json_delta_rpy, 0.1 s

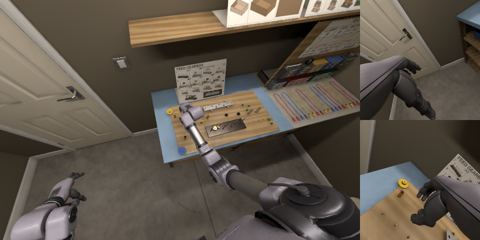R 599 -278 109, 8 -2 -100, 99 -8 9, 44, tips 15 17 125, 23 76 125, 5 76 125, -13 76 122, -34 77 110. L 439 388 206, 0 0 -100, -100 0 0, 96, tips 15 12 123, 26 -105 124, 5 -106 125, -16 -106 122, -40 -102 103. Base. Head -29 62. Camera 216 -32 871, 41 -23 -88, -49 -87 0

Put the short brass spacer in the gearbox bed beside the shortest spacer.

{"right": {"position": {"x": 13.6, "y": 13.0, "z": -5.6}, "rotation": {"roll": 0.5, "pitch": -0.1, "yaw": 1.2}, "grip": 0.45}}
